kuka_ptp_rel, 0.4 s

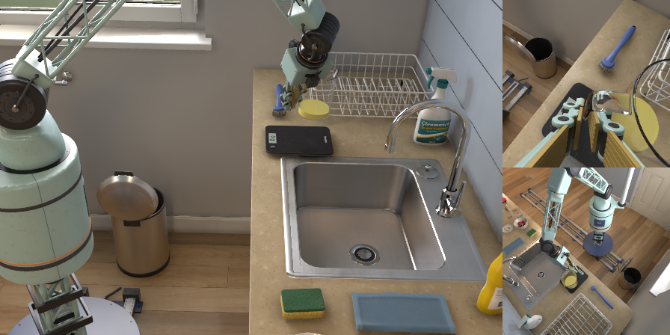R joints 22 41 102 40 50 47, 795 -126 1071, 12 48 -87, 99 -16 5, 9. Torso joints 221. Base. Camera -207 -1402 1954, 46 68 -58, 84 -55 2

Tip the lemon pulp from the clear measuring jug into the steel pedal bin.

PTP_REL {A1 -1.08, A2 -0.33, A3 1.18, A4 -0.78, A5 0.45, A6 -2.51}
GRIP(0.1)
